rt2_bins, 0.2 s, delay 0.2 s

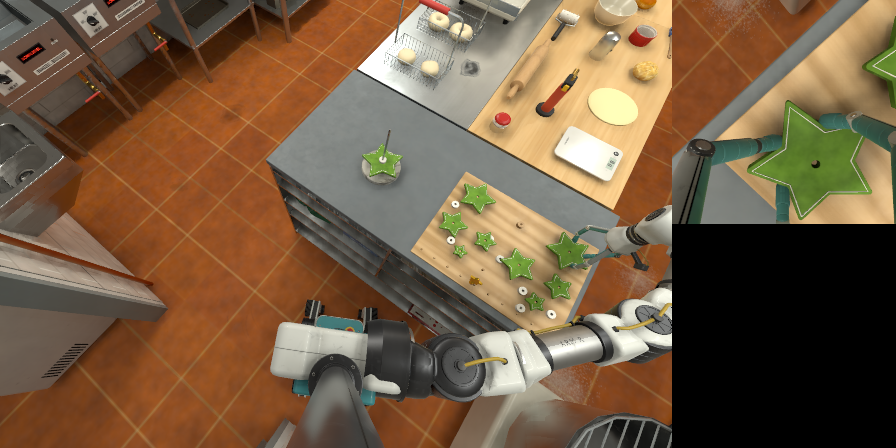R 422 -783 28, 0 0 -100, 19 98 0, 58, tips 0 -8 199, 44 23 199, -43 23 199. Base. Camera 40 -7 1031, 36 6 -93, 14 -99 -1

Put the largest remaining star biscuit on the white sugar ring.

0 133 140 147 128 128 131 192 128 128 128 128 128 128 128 128 128 128 128 128
